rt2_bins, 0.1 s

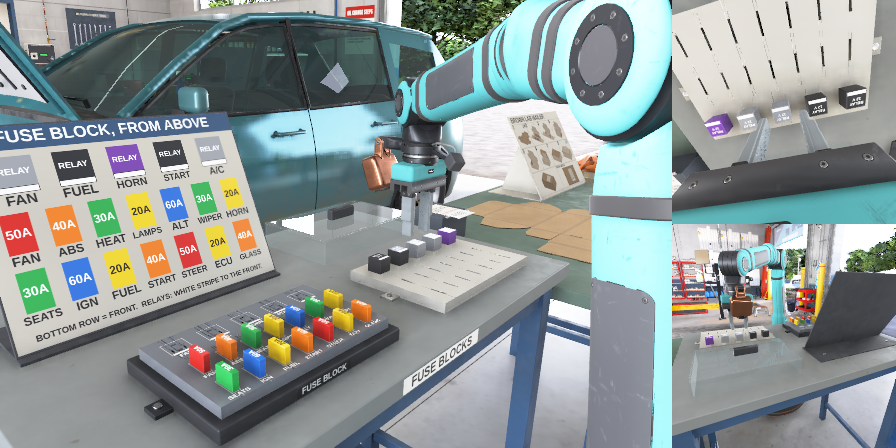R 491 -484 76, 0 1 -100, 19 98 1, 42. Camera 123 389 354, 51 -81 -28, -85 -53 1

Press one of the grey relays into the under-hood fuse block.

0 128 128 128 128 128 128 159
